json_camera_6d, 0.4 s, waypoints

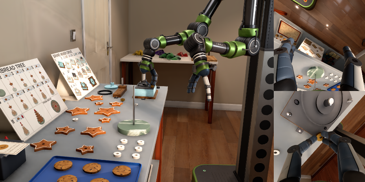R 83 -43 1638, 23 88 42, 75 -44 50, 11, tips 0 -14 145, 12 13 146, -12 15 147. L 284 13 1249, -1 97 25, 35 24 -91, 126, tips 0 75 145, 12 -74 147, -12 -74 147. Base. Camera 1302, 1 -97 -25
{"right": {"position": [0.083, -0.043, 1.638], "rotation": [-0.620, -0.196, 0.760, 0.749, -0.437, 0.499], "gripper": 0.011, "thumb": [0.000, -0.014, 0.145], "index": [0.012, 0.013, 0.146], "middle": [-0.012, 0.015, 0.147]}, "left": {"position": [0.284, 0.013, 1.249], "rotation": [0.937, -0.081, 0.339, 0.348, 0.236, -0.907], "gripper": 0.126, "thumb": [0.000, 0.075, 0.145], "index": [0.012, -0.074, 0.147], "middle": [-0.012, -0.074, 0.147]}, "base": [0.000, 0.000, 0.000]}

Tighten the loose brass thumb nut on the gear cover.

{"right": {"position": [0.084, -0.043, 1.637], "rotation": [-0.622, -0.199, 0.758, 0.749, -0.435, 0.500], "gripper": 0.009, "thumb": [0.000, -0.015, 0.144], "index": [0.012, 0.015, 0.146], "middle": [-0.012, 0.015, 0.146]}, "left": {"position": [0.285, 0.013, 1.249], "rotation": [0.937, -0.080, 0.339, 0.348, 0.235, -0.908], "gripper": 0.126, "thumb": [0.000, 0.075, 0.145], "index": [0.012, -0.074, 0.147], "middle": [-0.012, -0.074, 0.147]}, "base": [0.000, 0.000, 0.000]}
